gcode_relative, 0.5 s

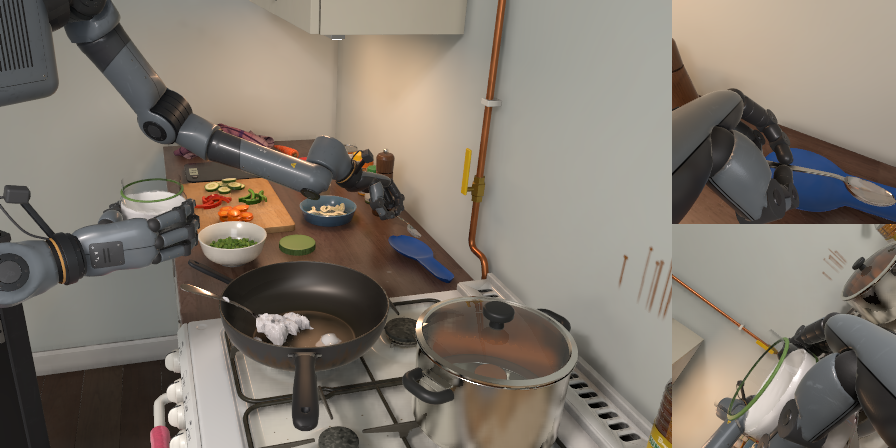R 474 -2 282, -31 95 1, 95 31 0, 87, tips 14 -14 121, 28 91 125, 6 89 126, -17 92 121. L 572 621 74, 57 0 -82, 0 -100 0, 0, tips 17 -34 107, 24 -51 110, 6 -44 67, -13 -41 60. Camera 1085 -602 627, -44 80 -40, 87 49 3

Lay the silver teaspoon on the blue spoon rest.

T1 G91 G1 X0.0 Y0.0 Z0.0 A0.0 B0.0 C0.0 S71.5
T2 G91 G1 X-11.0 Y34.7 Z-35.5 A-3.4 B-0.7 C3.6 S0.0
T2 M100 (middle) 0.0 -1.0 -1.1
T2 M100 (ring) 0.0 0.0 -1.2
